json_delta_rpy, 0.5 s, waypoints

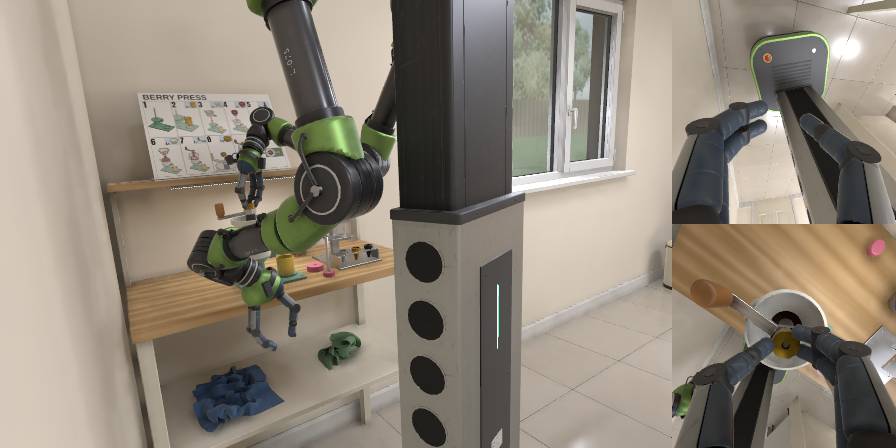R 545 -6 1132, 16 7 -99, 43 -90 0, 19, tips 0 -19 145, 12 17 146, -12 18 147. L 226 152 873, -19 -17 -97, -20 -96 20, 34, tips 0 26 145, 12 -25 146, -12 -25 146. Base. Camera -421 602 1255, 70 -69 -18, -71 -70 -7

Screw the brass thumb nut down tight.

{"right": {"position": {"x": 0.1, "y": -0.6, "z": 0.7}, "rotation": {"roll": 0.2, "pitch": 0.2, "yaw": -38.8}, "grip": 0.03, "thumb": {"thumb_x": 0.0, "thumb_y": 20.9, "thumb_z": -9.1}, "index": {"index_x": 0.0, "index_y": -15.9, "index_z": -6.3}, "middle": {"middle_x": 0.0, "middle_y": -17.1, "middle_z": -6.4}}, "left": {"position": {"x": -0.2, "y": 0.0, "z": -0.3}, "thumb": {"thumb_x": 0.0, "thumb_y": 0.1, "thumb_z": 0.0}, "index": {"index_x": 0.0, "index_y": -0.1, "index_z": -0.1}, "middle": {"middle_x": 0.0, "middle_y": 0.3, "middle_z": -0.1}}, "base": {"forward": 0.0, "left": 0.5, "turn_left": 0.0}}
